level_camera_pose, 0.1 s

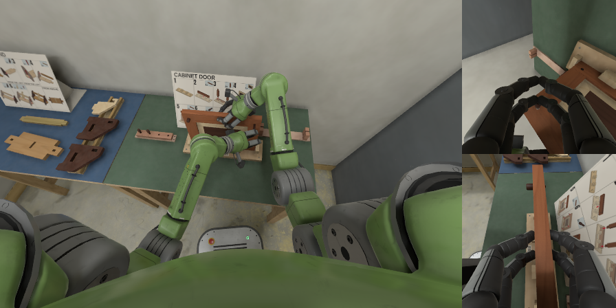R -32 573 468, -65 76 11, 14 -2 99, 16, tips 19 -11 144, 18 21 147, -18 20 147, -18 -11 144. L 93 589 380, 69 53 49, -64 76 8, 0, tips 19 5 147, 18 -7 148, -18 -8 146, -18 5 146. Base. Head -5 62. Camera 815, 0 88 47, 100 0 0
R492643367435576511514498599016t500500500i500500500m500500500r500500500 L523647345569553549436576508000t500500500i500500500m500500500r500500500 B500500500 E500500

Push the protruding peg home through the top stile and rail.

R491645365435576509514500599000t500523487i499464483m499464482r499529482 L524647347569553549436576508000t500496498i500507496m500505499r500495498
